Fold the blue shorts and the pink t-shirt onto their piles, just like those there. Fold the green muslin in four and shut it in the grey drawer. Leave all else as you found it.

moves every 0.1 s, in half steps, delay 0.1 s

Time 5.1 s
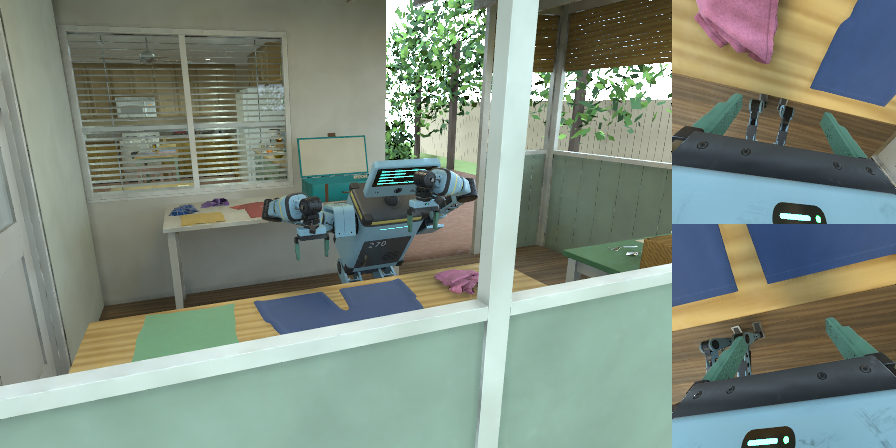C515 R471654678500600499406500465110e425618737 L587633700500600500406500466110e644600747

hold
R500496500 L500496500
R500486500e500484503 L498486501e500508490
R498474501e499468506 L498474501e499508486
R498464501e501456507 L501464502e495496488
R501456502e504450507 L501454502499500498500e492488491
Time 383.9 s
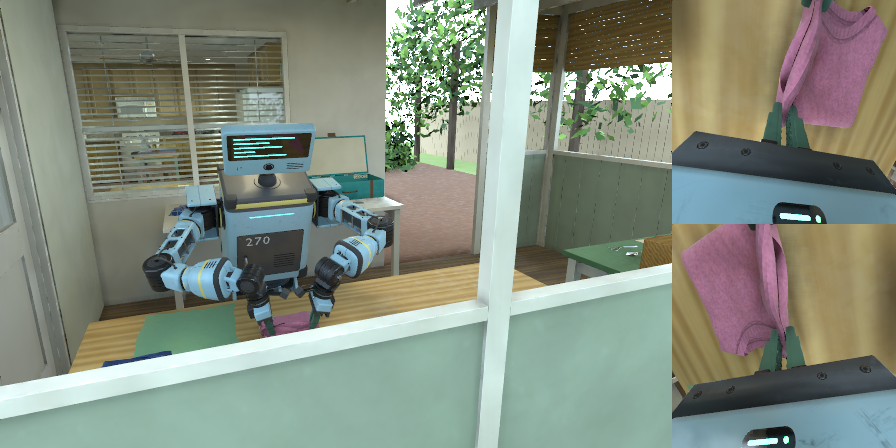C515 R444678570520595524523520405008e359628577 L475678577471595512476481595008e537613632

R502488483493498498500 L501488486493500498500
R503488479492498499500 L500488482492498499500
R504488476490498498500 L501488479490496498500
R503490475490496498500 L501490479490496498500e497484497
R503492475490496498500 L501492479490498498500
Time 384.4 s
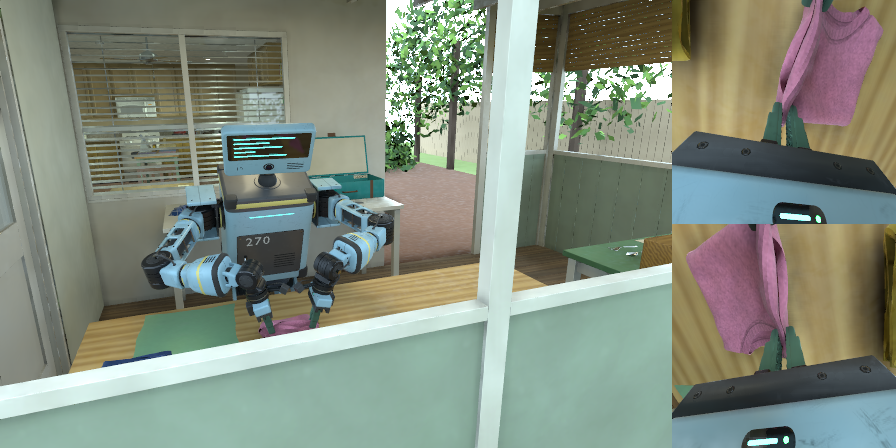C515 R445675564522596517526511404008e359625576 L475675572473596504474489596008e537611632

R504492473492496496500 L504492476490498498500
R504494473492498496500 L504494476493496498500
R504492473490498498500 L504492476493496498500
R504492476492496499500 L503492479492496496500
R503494479493496498500 L502494480493496498500
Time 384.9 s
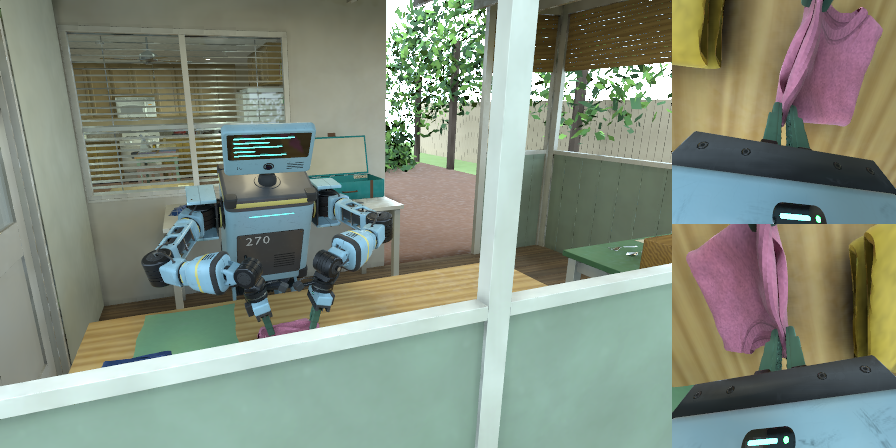C515 R446673557523597510529503404008e360623576 L476673566475597496471497596008e535609631

R502496483496498498500 L500496484494498499500
R501498486496498498500 L501496489494498499500
R502498493
hold
hold
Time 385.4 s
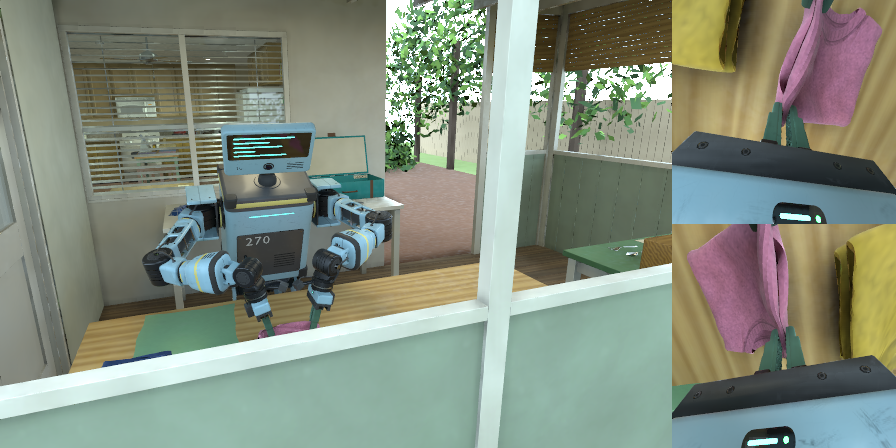C515 R446672554525597508531500405008e360623575 L476672564476597492469500595008e535609630

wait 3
B503495500
B507486500
B511478500
B514473500
B514473500
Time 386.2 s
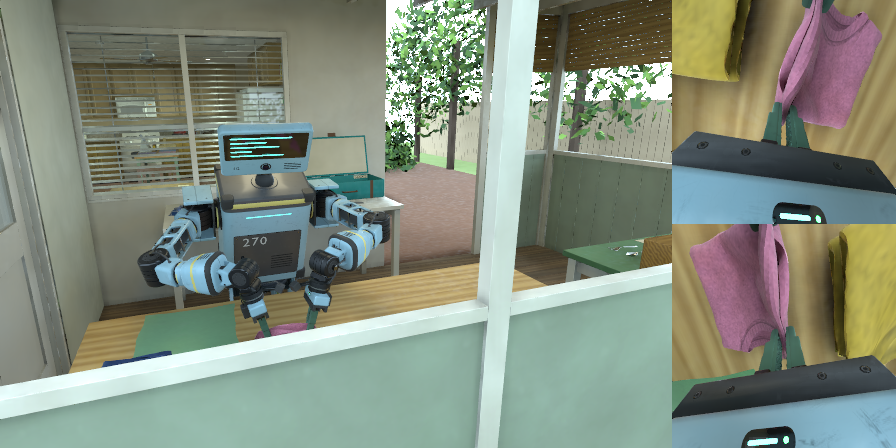C515 R441672549524597508531500405008e354623569 L471672558476597492469500595008e529609623

B513476500
B509483500
B504492500
hold
L503498503
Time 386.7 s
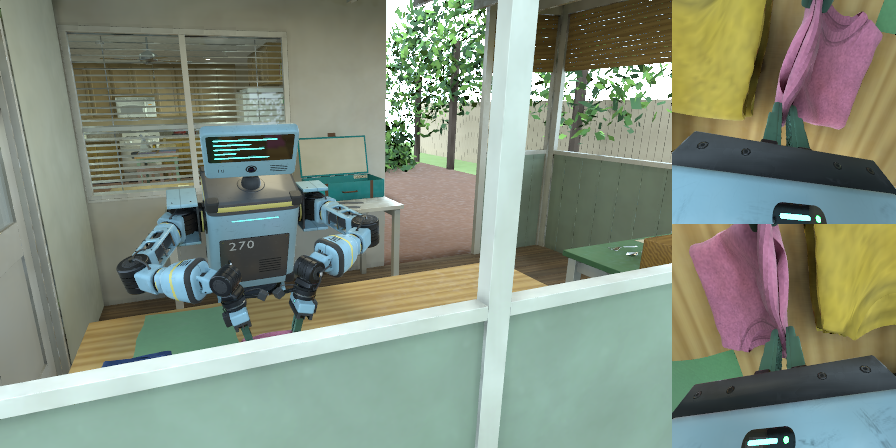C515 R433672540525597508531500405008e348623562 L463672550476597492469500595008e523609617

hold
hold
hold
hold
hold
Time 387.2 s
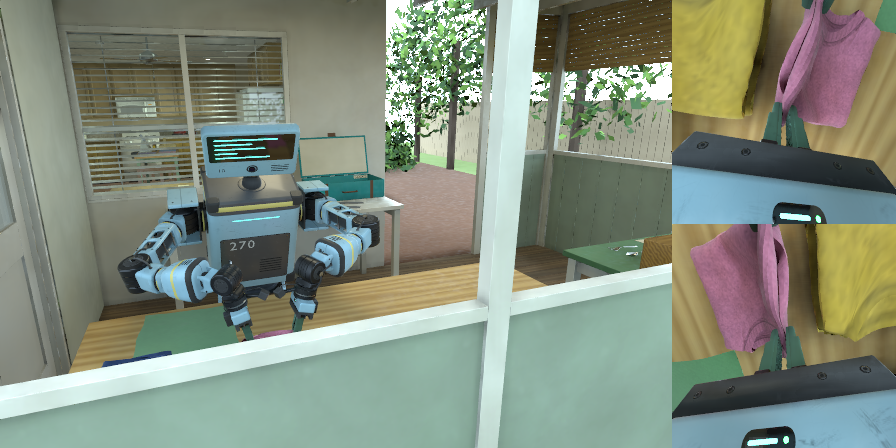C515 R434672541525597508531500405008e348623562 L464672550476597492469500595008e523609617

hold
hold
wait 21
R502494496 L502492496
R502486490 L502486490
R506478485 L504480486
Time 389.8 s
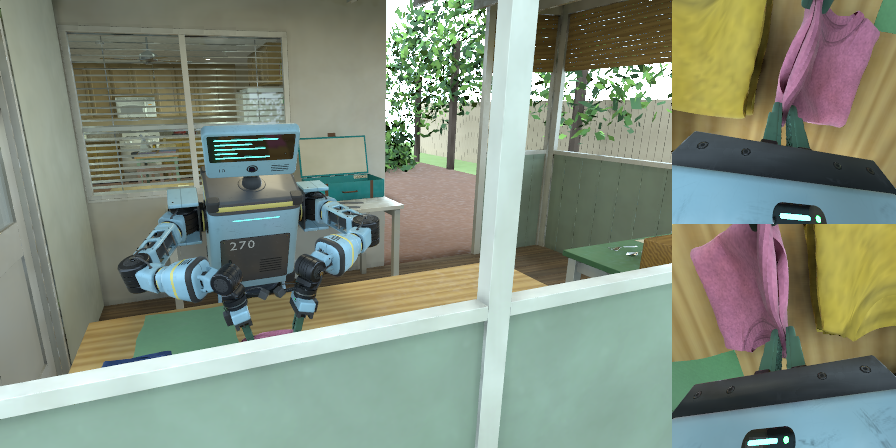C515 R434670540525597508531500405008e348622562 L464670549476597492469500595008e522608617

R506476482 L506478485
R506478482500502500500 L506478485
R506480482 L506480482501502502500
R508482481 L506482482
R508484481 L506484482
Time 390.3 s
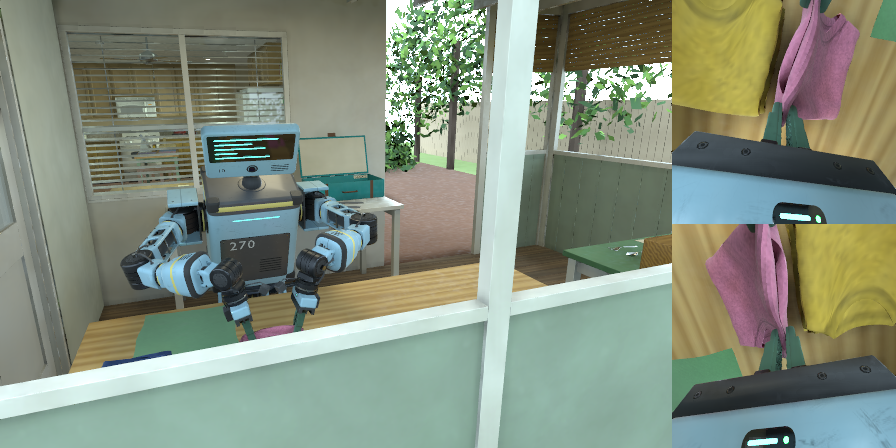C515 R436665535525597508530500405008e352619561 L466665545475597493470500595008e520606615

R508486481 L506486479497500500500
R506486479497500500500 L508486478
R508488478 L509488480496500498500
R508488478496500498500 L508488478
R508490478496500498500 L509490477496498498500
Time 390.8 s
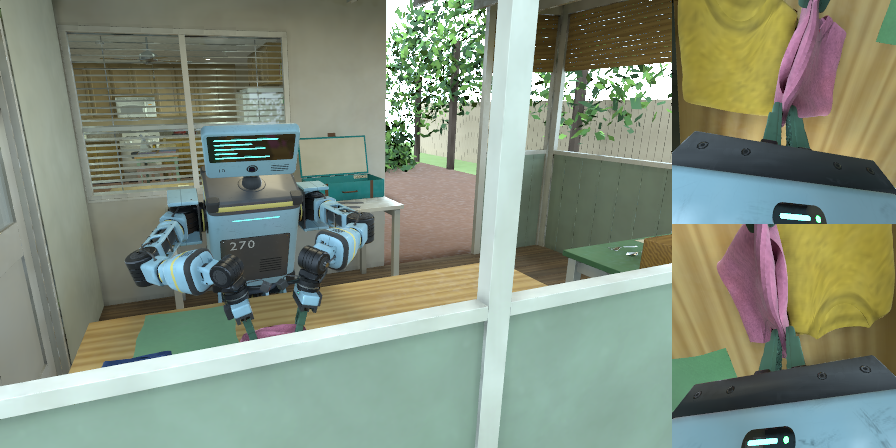C515 R438661529525597506530498405008e356617560 L468661539476596490470502595008e517605613

R508492475496500498500 L508492478
R509494477496500498500 L507494476496500498500
R508496478494500499500 L507496476
R508500475494500499500 L509498477494500499500
R510500474493500498500 L511500476493500498500
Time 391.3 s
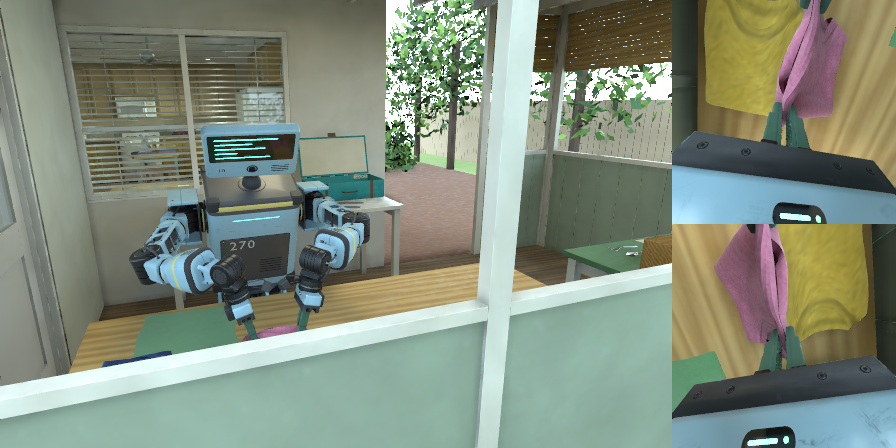C515 R440660523526596502530494405008e360615560 L470659532477596487470506595008e514604611

R510502474493500498500 L510502474492500496500e487494490
R508502472490500498500 L508502472492500496500
R508502472489500496500 L510502471490500498500
R510500471489500496500 L510502471489500496500
R510502474490500498500 L510502474489500496500
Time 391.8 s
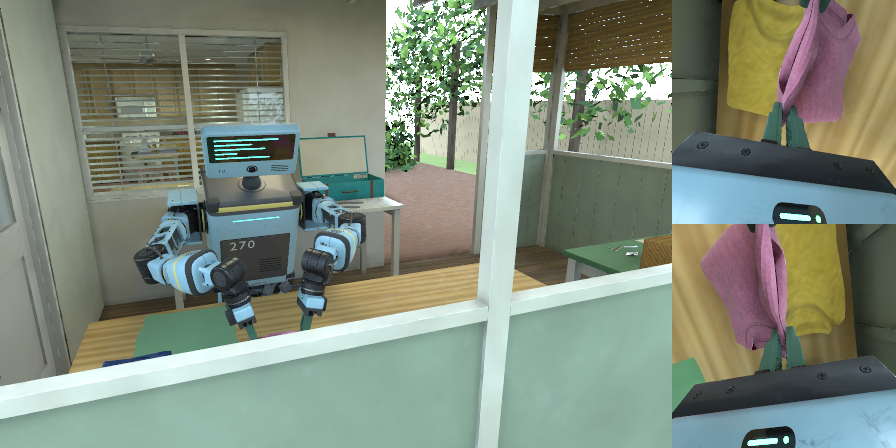C515 R443660515529596494530485406008e363615560 L473660525480596479470515594008e510604609

R509502477492500496500 L509502477490500498500
R506502482492500496500 L508502481493500498500
R505500488 L504500486494498499500
R502500493497500500500
L502500499499500498500
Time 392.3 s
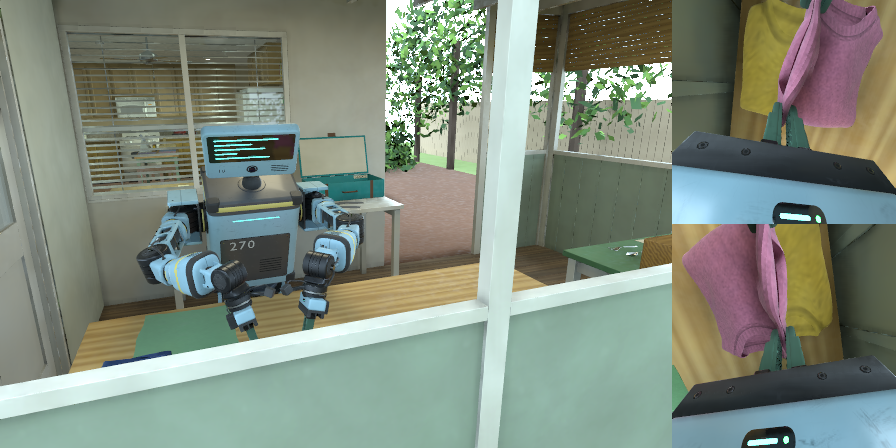C515 R444660511531595489530479407008e364615560 L474660520481594473470521593008e509605609

hold
hold
hold
R502494496 L500494497
R503488495 L502488493
R505482493497500500500 L504482492497500500500
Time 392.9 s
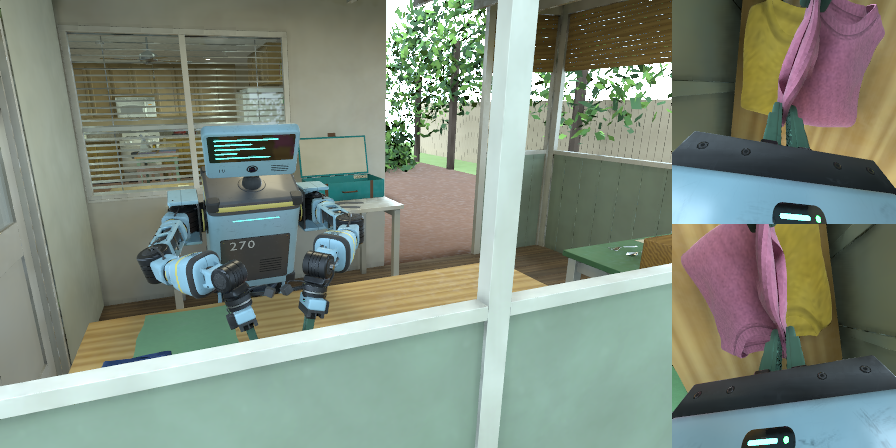C515 R445659510531595489530479407008e365614560 L475659520482594473470521593008e508604608

R502478490 L504478492
R504476489497500500500 L505476491497500500500
R504480489 L504478489
R505484488497500497500 L505484488497500500500
R505490488496500498500 L504490489496500498500
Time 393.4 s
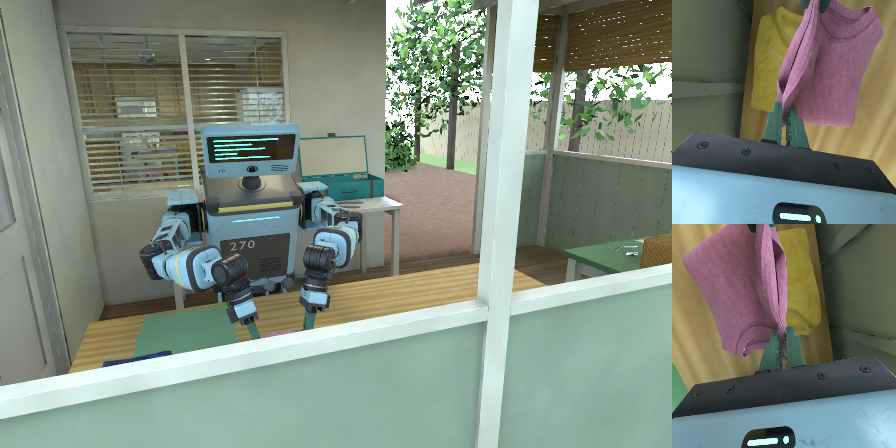C515 R446654508531594487530477407008e367611560 L476654517482594471471523593008e507602608

R507496489496500498500 L504498489496500498500
R505502488496500498500 L505502488496500498500
R504508486494500499500 L506508485496500498500
R504510486494500499500 L506510485494500499500
R507512486493500498500 L506514485493500498500
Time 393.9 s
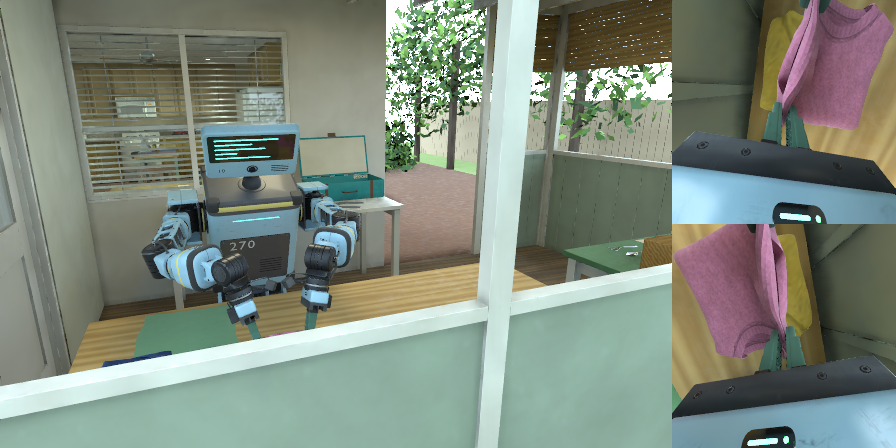C515 R447654504532593483529473408008e369611560 L477654514483593467471527592008e505603607

R507514486493500498500 L507514486493500498500
R507516486493500498500 L504514486493500498500
R504516486495500497500 L504514486493500498500
R504516486495500497500 L504518489495500497500
R503518487493502498500 L504518489495500497500
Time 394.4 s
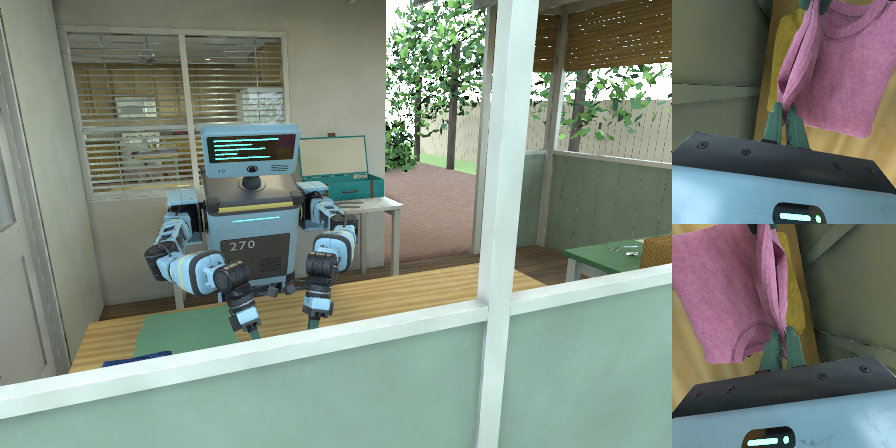C515 R449658500534591478529467410008e370614561 L479658510485591462472533590008e503606607

R504520489493500498500 L505520488493500498500
R504522489493500498500 L505522488493500498500
R505522491493500498500 L504524489494500499500e494508499
R505522491493500498500 L502522490494500499500
R502518493 L504516492494498499500
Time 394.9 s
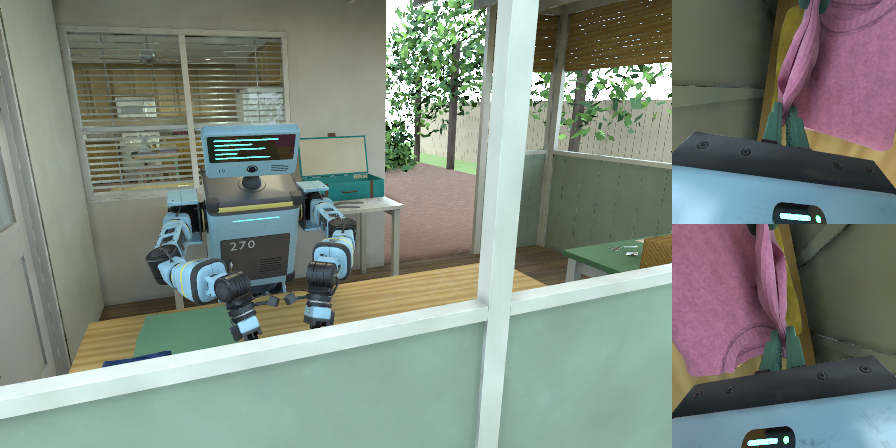C515 R450664497536589472528461412008e370617561 L480664507486589457472539588008e502608606

R501514494497500500500 L502514493496500498500
L502506496
R502502499499500498500
hold
hold
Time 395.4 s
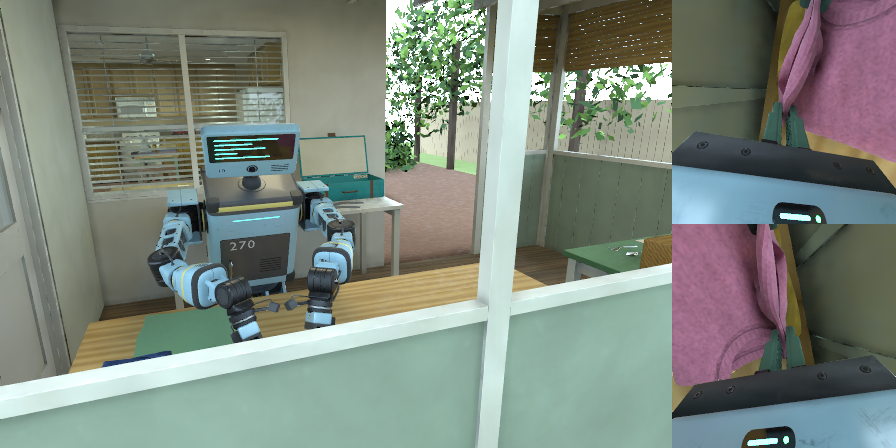C515 R450666496537588470528459413008e371618562 L480666506487588455473541587008e502610606

R501502502498500501500 L501502502499498498500
R504506502496500501500 L504506502497498497500
R506506501494502499500 L504506502496500498500
R503504500496502501503 L506506501496500498503
R502502499496500501500 L504502499495500497500
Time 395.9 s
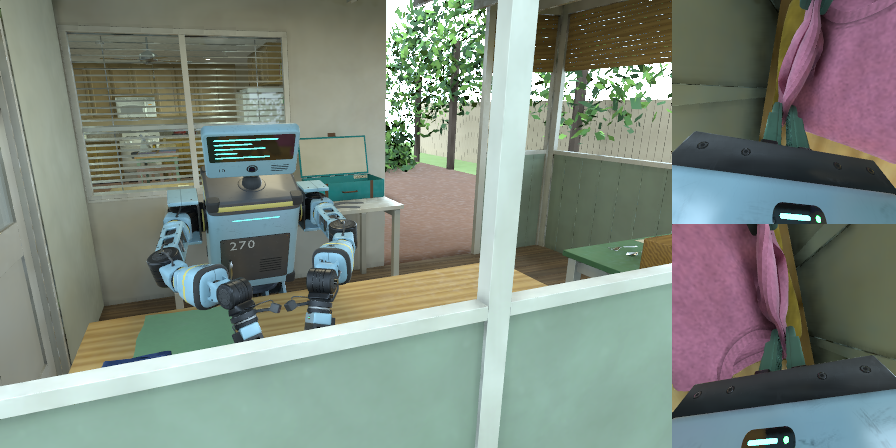C515 R451667496536587467527457414009e370618562 L481667506489587453473543586008e504610607

R502498496494500499510 L502498496495498497512
R502496493494502499500 L502494493496498495500
R502494490494502499510 L502494490496500498511
R504492489494500499500 L503492487496500498500
R504492489494500499511 L504494489496500498510
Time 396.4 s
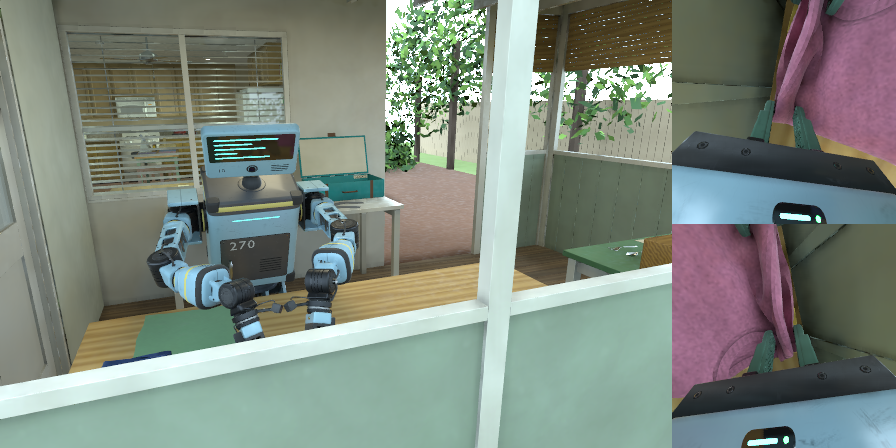C515 R451666495536586463526453416031e371618562 L482666504491586449473547584032e504610607

R504494492 L502494490496500498500
R502496493497500500500 L502496493497498497500
hold
hold
hold
